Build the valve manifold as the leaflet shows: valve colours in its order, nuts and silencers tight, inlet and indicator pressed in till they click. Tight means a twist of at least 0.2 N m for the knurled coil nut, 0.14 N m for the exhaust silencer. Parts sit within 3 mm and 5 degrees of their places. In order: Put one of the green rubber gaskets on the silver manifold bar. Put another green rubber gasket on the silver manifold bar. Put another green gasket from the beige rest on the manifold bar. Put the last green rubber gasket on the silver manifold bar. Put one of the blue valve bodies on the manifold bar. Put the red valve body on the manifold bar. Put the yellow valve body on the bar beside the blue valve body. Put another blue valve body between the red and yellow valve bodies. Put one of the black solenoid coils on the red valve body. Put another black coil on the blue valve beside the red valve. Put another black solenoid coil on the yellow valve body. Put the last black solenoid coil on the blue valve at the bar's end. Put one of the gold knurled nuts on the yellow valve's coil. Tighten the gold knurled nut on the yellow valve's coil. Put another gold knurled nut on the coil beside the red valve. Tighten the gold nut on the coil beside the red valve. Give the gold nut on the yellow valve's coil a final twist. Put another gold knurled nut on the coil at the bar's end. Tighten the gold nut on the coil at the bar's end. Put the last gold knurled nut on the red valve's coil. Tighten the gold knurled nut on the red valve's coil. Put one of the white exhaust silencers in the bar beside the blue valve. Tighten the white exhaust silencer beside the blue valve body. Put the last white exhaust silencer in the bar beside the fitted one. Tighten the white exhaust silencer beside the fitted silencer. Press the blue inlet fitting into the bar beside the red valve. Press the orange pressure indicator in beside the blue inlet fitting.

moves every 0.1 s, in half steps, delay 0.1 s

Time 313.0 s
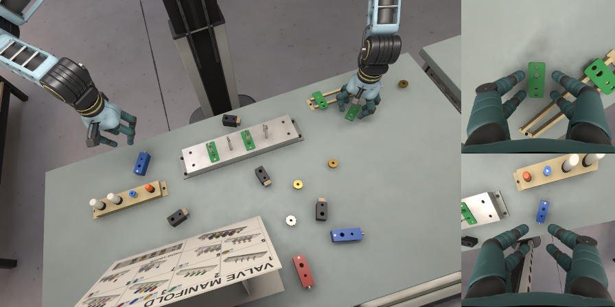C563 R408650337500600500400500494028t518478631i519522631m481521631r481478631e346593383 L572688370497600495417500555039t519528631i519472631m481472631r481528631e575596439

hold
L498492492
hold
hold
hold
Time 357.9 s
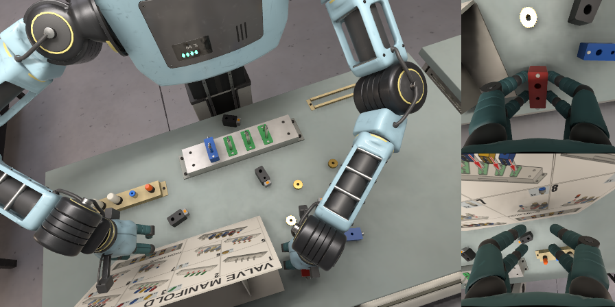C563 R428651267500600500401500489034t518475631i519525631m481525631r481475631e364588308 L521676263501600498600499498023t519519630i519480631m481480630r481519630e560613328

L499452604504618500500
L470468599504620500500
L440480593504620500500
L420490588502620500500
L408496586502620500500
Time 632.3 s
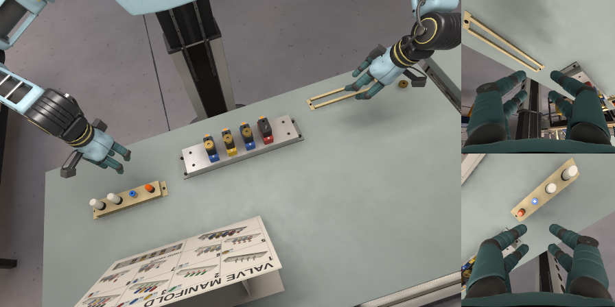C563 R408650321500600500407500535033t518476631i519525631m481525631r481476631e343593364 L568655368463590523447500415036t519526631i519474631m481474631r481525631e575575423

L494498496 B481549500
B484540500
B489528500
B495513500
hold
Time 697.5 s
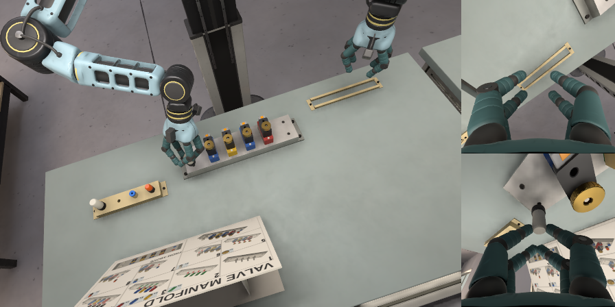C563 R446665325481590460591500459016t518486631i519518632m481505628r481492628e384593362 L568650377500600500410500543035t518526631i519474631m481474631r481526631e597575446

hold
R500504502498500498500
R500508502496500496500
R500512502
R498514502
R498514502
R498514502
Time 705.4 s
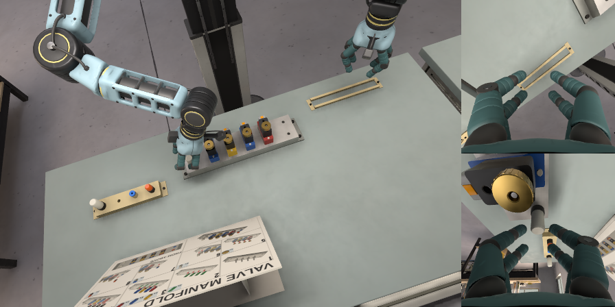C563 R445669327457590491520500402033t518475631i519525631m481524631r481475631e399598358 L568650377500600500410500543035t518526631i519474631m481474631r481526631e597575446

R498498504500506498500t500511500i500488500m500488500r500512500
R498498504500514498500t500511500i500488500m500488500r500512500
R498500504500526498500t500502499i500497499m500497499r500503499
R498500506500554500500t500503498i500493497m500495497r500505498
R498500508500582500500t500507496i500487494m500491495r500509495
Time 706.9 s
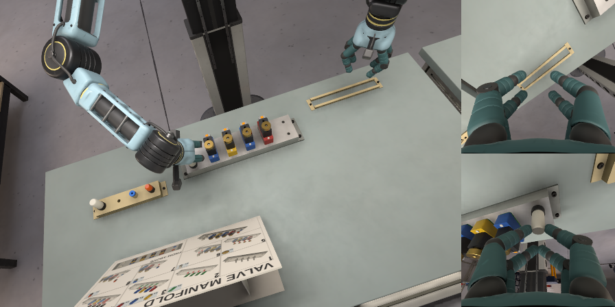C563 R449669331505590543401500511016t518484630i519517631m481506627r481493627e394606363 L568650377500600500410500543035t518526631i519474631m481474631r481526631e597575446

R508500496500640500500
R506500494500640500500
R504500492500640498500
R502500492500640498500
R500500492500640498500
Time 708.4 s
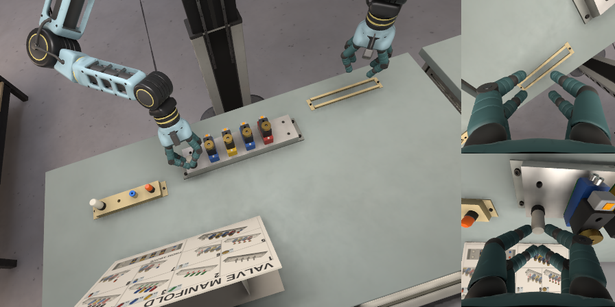C563 R449669325515590459594500533016t518484630i519517631m481506627r481493627e373613382 L568650377500600500410500543035t518526631i519474631m481474631r481526631e597575446

R500500502t500504499i499490496m500501500r500499500
Rt500502500i499493498m500504502r500496502
Rt500501500i500497499m500502501r500498501
R500500502500496500500t500501500i500501500m500499500r500501500
R502498502500472500500t500499499i500502500m500500499r500500499
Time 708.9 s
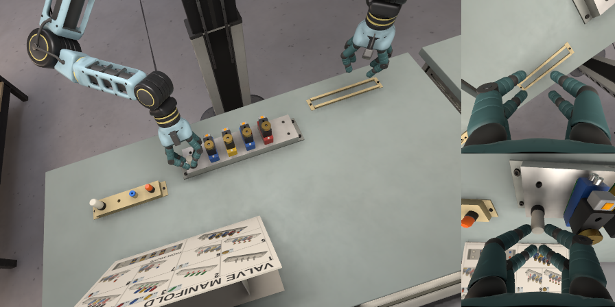C563 R449669325515590459594500533018t519483631i519517631m481509629r481491629e373614382 L568650377500600500410500543035t518526631i519474631m481474631r481526631e597575446

R504498504500430500500t500497499i500504500m500503499r500497499
R506496508500392500500t500493500i500507500m500511501r500490501
R504496508500370500500t500492501i500506500m500513502r500488502
R502496510500362498500t500496501m500511503r500489503
R502496510500360498500i500501500m500508502r500492502
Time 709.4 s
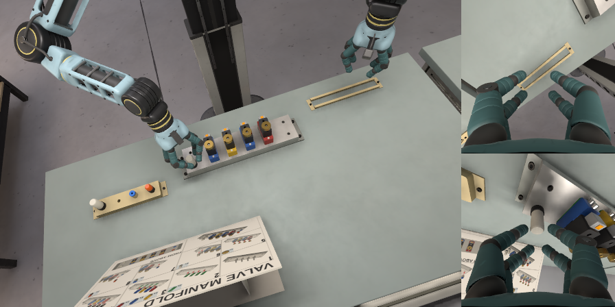C563 R451669326529590469573500569028t519478630i519522631m481514629r481486628e369608382 L568650377500600500410500543035t518526631i519474631m481474631r481526631e597575446

R503496512500360498500t500501500
R503496512500360498500
R499498512500358498500
R497498514500358498500m500501500
R495498512500358498500r500499500
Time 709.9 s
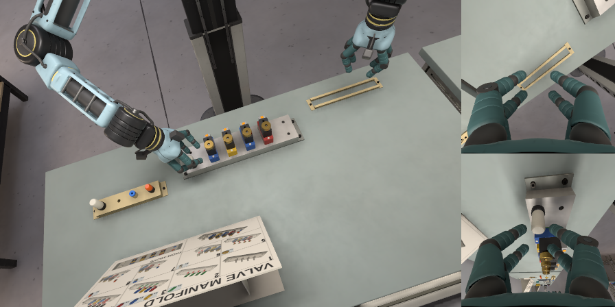C563 R451669329541590513469500595033t519475631i519524631m481524631r481476631e375607375 L568650377500600500410500543035t518526631i519474631m481474631r481526631e597575446

R492498510500360500500
R490498508500360502500
R488498507498358502500
R488498505498358502500
R486498501498358502500
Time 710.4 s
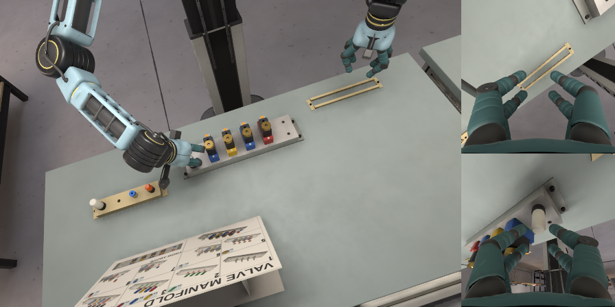C563 R449669331510590543402501522033t519476631i519524631m481524631r481475631e392607364 L568650377500600500410500543035t518526631i519474631m481474631r481526631e597575446

R486498499498360502500
R488498495498360502500
R490500492498360502500
R492502492498358502500
R494502490500358500500
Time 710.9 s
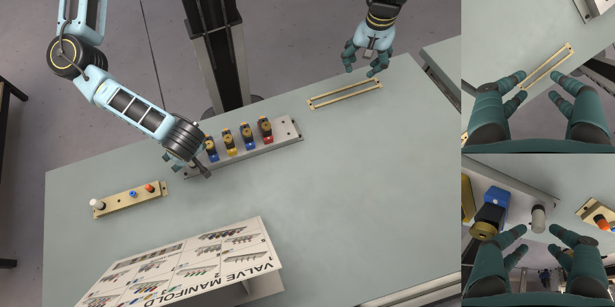C563 R446669330469590530432500427033t519476631i519524631m481524631r481475631e403603359 L569650377500600500410500543035t518526631i519474631m481474631r481526631e597575446

R496502490500360500500
R498500492500386500500
R498500498500430502500
hold
R498500500500492500500
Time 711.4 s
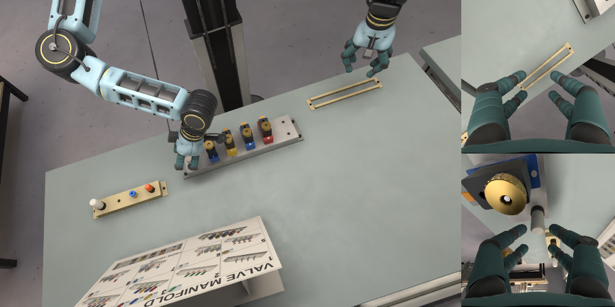C563 R445669327457590493516500401033t519476631i519524631m481524631r481475631e399599358 L568650377500600500410500543035t518526631i519474631m481474631r481526631e597575446

hold
hold
hold
R498498502500502500500t500512500i500488500m500489500r500511500
R496496502500504500500
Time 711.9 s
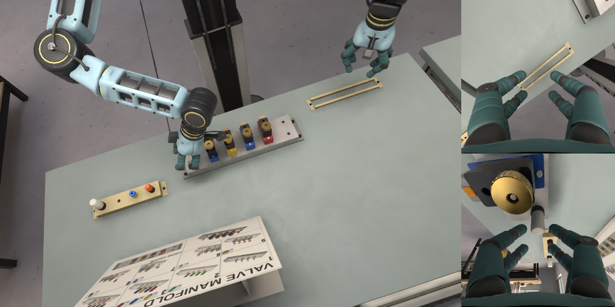C563 R445669327457590491519500402032t519476631i519524631m481524631r481476631e399599358 L568650377500600500410500543035t518526631i519474631m481474631r481526631e597575446

R498496502500512500500t500511500i500489500m500489500r500511500
R498498502500526500500t500501499i500497498m500498499r500502499
R498500504500554500500t500505497i500491495m500495497r500505497
R498500508500584498500t500509495i500486493m500491495r500509495
R501498512500610498500
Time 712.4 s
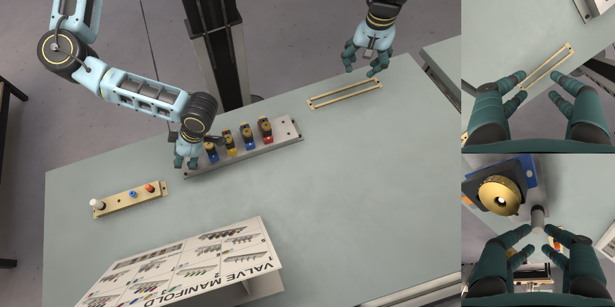C563 R445669328456590500499500400017t519483631i519516631m481512629r481488629e401599358 L568650377500600500410500543035t518526631i519474631m481474631r481526631e597575446

R503498512500626500500t500511496i500486495m500492497r500508497
R505498512500636500500m500496499r500504499
R507498512500638500500
R508498510500640500500i500485495
R508498506500640500500
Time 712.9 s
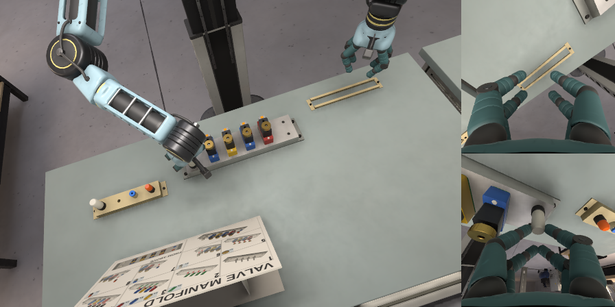C563 R446669330472590533425500434016t518484631i519517631m481506627r481493627e403603359 L568650377500600500410500543035t518526631i519474631m481474631r481526631e597575446

R508498504500640500500
R508498502500640500500
R508498500500640500500e426520541
R508498498500640498500
R508500496500640498500
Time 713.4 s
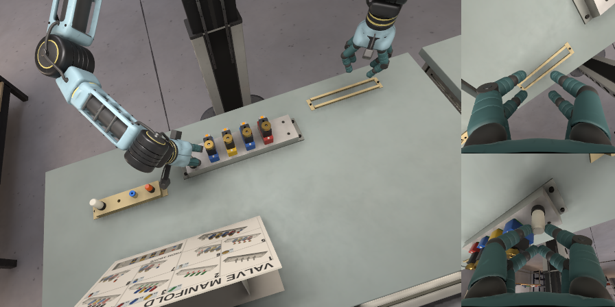C563 R450669331517590540409500541016t518484631i519517631m481506627r481493627e391606364 L568650377500600500410500543035t518526631i519474631m481474631r481526631e597575446

R506500494500640498500
R504498492500640500500
R502500492500640500500
R500498490500640498500
R498500492498640498500
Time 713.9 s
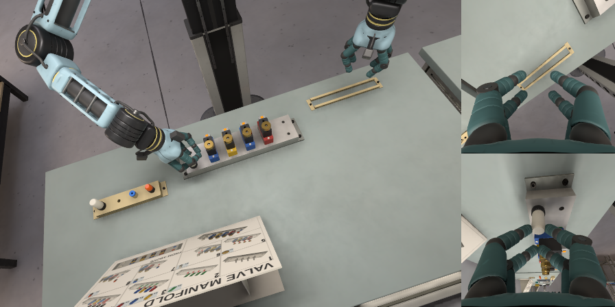C563 R452669328542591505489500599016t518484631i519517631m481506627r481493627e374607376 L568650377500600500410500543035t518526631i519474631m481474631r481526631e597575446

R496500492498640498500
R496500494498638498500
R494500494498638498500
R492498494498632498500
R494498496498596498500
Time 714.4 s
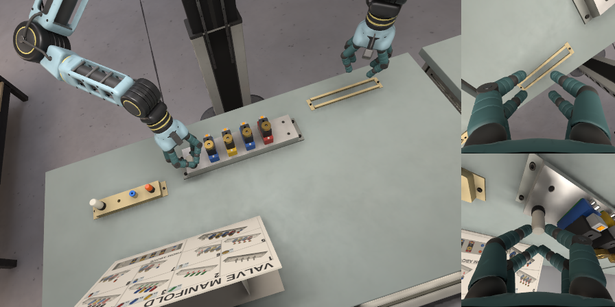C563 R450669325526590466579500561016t518484630i519517631m481506627r481493627e369608382 L568650377500600500410500543035t518526631i519474631m481474631r481526631e597575446

hold
R498498500498518500500
R500498502
hold
hold
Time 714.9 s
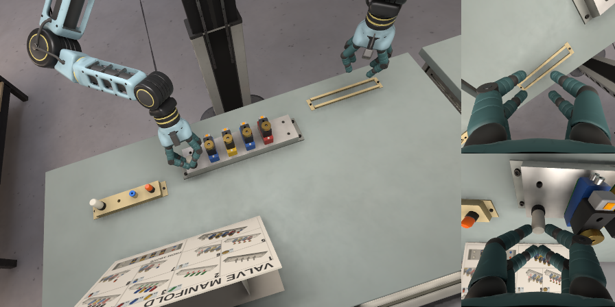C563 R449669324514590459595500533016t518484630i519517631m481506627r481493627e373614382 L568650377500600500410500543035t518526631i519474631m481474631r481526631e597575446

R500500502500496500500t500506498i500489496m500499499r500501499
R500500502500488500500t500502500i500496499m500499500r500501500
R504498504500452500500t500499500i500501500m500501500r500499500
R506496506500410500500t500497500i500503500m500503500r500497500
R506496508500378500500t500495499i500505499m500505500r500495500
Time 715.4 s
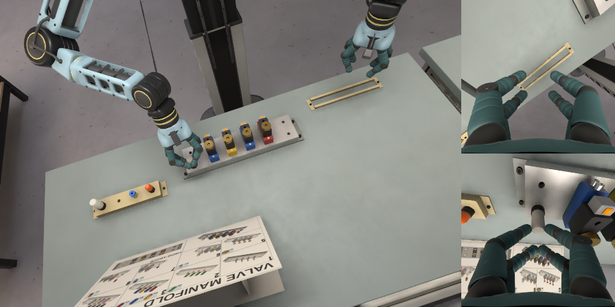C563 R450669325520590462589500547019t519482631i519518631m481507628r481492628e372612382 L568650377500600500410500543035t518526631i519474631m481474631r481526631e597575446

R504496508500366500500t500492500i500508500m500512502r500488502
R504498510500362498500t500495500i500505500m500513503r500487503
R503496512500360498500m500511503r500489503
R501498514500358498500m500507502
R501496514500358498500r500496501
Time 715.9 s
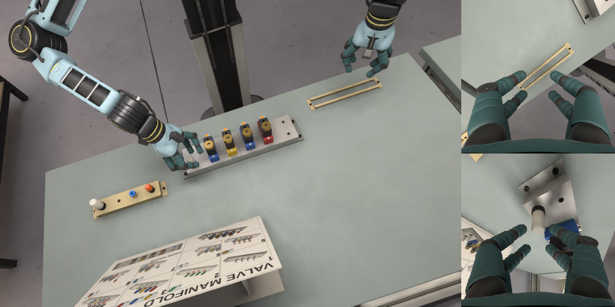C563 R451669327542590496510500599033t519475631i519524631m481521630r481479630e370606380 L568650377500600500410500543035t518526631i519474631m481474631r481526631e597575446

R497498512500358498500
R497498512500358498500m500501500
R492498510500358500500m500501500
R492498510500360500500
R488498509498360502500
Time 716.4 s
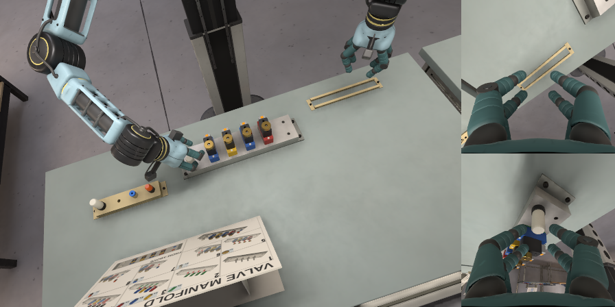C563 R450669330526590535419501559033t519475631i519525631m481524631r481476631e383607369 L568650377500600500410500543035t518526631i519474631m481474631r481526631e597575446

R488498507498360502500
R486498503498358502500
R486498499498358502500
R488498497498358502500
R490498494498358502500
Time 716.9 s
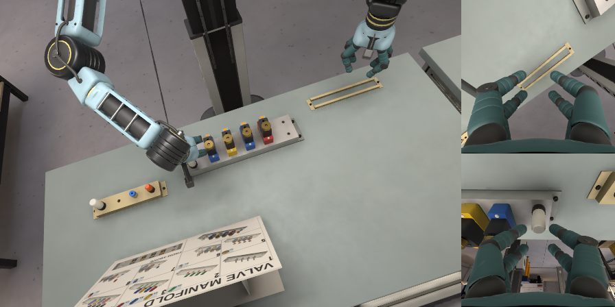C563 R447669331484590540408501461033t519475631i519525631m481524631r481476631e399605361 L568650377500600500410500543035t518526631i519474631m481474631r481526631e597575446

R490502492498358502500
R492502492498360502500
R494502490498360500500
R496500490500368500500
R498500494500406500500
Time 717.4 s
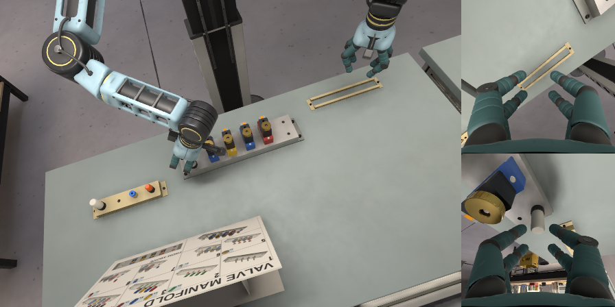C563 R445669328457590505488500401033t519475631i519525631m481524631r481476631e402601358 L569650377500600500410500543035t518526631i519474631m481474631r481526631e597575446

hold
R498500502500484500500
hold
hold
R500500502500502500500t500505500i500494500m500494500r500506500
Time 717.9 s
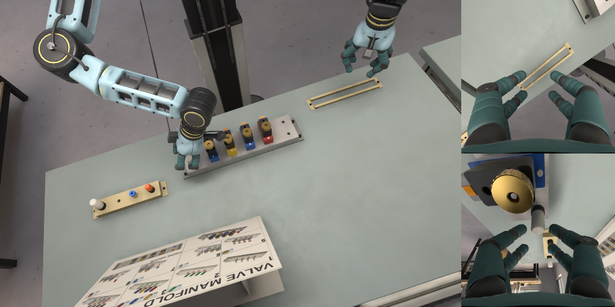C563 R445669327458590491520500402033t519475631i519525631m481524631r481476631e399598358 L569650377500600500410500543035t518526631i519474631m481474631r481526631e597575446

R500500502500504500500t500511500i500488500m500488500r500512500
R500500502500514500500t500511500i500488500m500488500r500512500
R498498504500526500500t500501500i500497499m500497499r500503499
R498500506500554500500t500503498i500492496m500495497r500505497
R498500508500582500500t500507496i500487494m500491495r500509495
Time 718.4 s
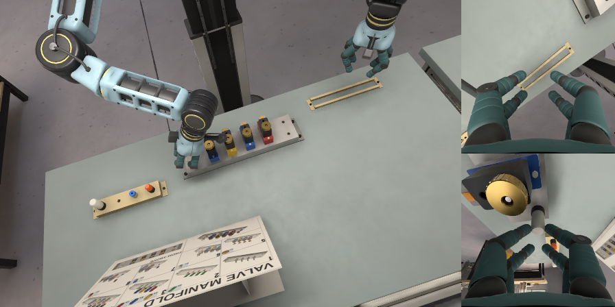C563 R445669327457590496510500400019t519482631i519518632m481514631r481486631e400599358 L569650377500600500410500543035t518526631i519474631m481474631r481526631e597575446

R501500512500610500500t500509496i500486494m500489495r500511495
R501498512500626500500t500509497i500486495m500491497
R505498514500636500500m500495499r500504499
R507498512500638500500
R508498510500640500500r500504499
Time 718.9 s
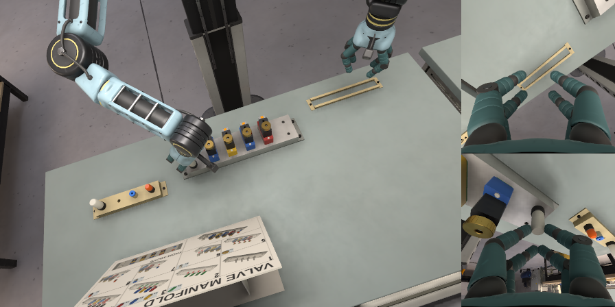C563 R446669330468590530432500427016t518484630i519516631m481506627r481493627e403602359 L568650377500600500410500543035t518526631i519474631m481474631r481526631e597575446

R508498508500640500500
R508500506500640498500
R510500504500640498500
R510500502500640500500
R510500500500640500500
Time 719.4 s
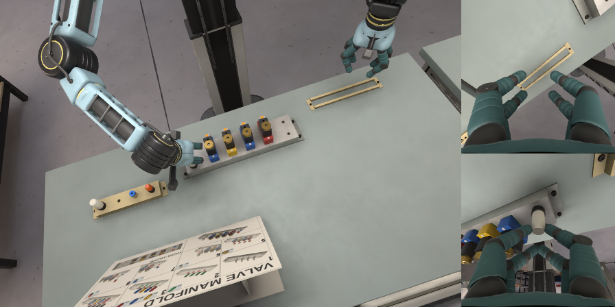C563 R449670331510590542402500521016t518484630i519517631m481506628r481493628e394606363 L568650377500600500410500543035t518526631i519474631m481474631r481526631e597575446

R508500496500640500500
R508498494500640498500
R504498494500640498500e424500555
R504500492500640498500
R502500492500640498500
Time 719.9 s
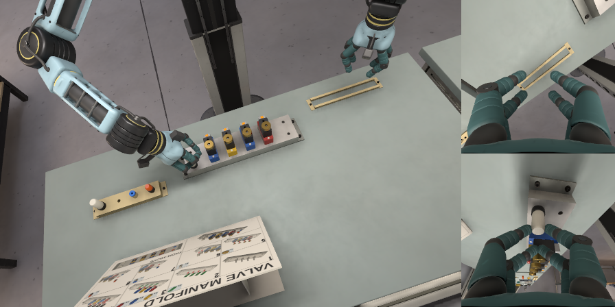C563 R451670329541590513469500595016t518484630i519517631m481506628r481493628e377606373 L568650377500600500410500543035t518526631i519474631m481474631r481526631e597575446

R500500492500640498500
R498500492500640498500
R496500492500640498500
R494500494500640498500
R492498494498632498500
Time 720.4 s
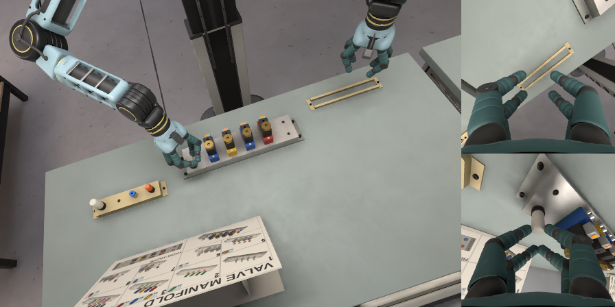C563 R451670326532591472565500576016t518484630i519516631m481506628r481493628e369607381 L568650377500600500410500543035t518526631i519474631m481474631r481526631e597575446

R494498496498596498500
hold
hold
R500500502500504500500
hold
